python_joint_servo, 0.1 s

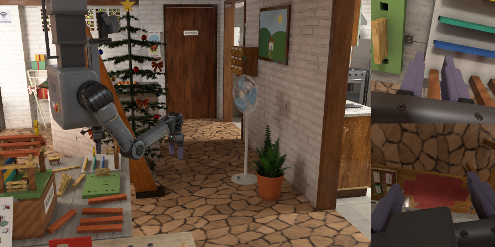R joints 27 -12 -24 77 2 -107 25, 534 -4 999, 0 0 -100, 0 -100 0, 94. L joints 72 95 -114 126 -53 -22 94, 218 436 948, 1 0 -100, 33 94 0, 27. Torso joints 567. Base. Camera -394 -1786 1692, 47 85 -25, 87 -49 -1
right.servo_j([0.478, -0.217, -0.413, 1.349, 0.034, -1.869, 0.431])
right.gripper.move(0.094)
left.servo_j([1.249, 1.661, -1.984, 2.207, -0.920, -0.384, 1.637])
left.gripper.move(0.027)
torso.move(0.567)
base.move(0.000, 0.000, 0.000)

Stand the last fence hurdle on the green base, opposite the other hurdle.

right.servo_j([0.480, -0.217, -0.413, 1.354, 0.034, -1.877, 0.431])
left.servo_j([1.268, 1.721, -1.966, 2.095, -0.919, -0.287, 1.497])
torso.move(0.564)
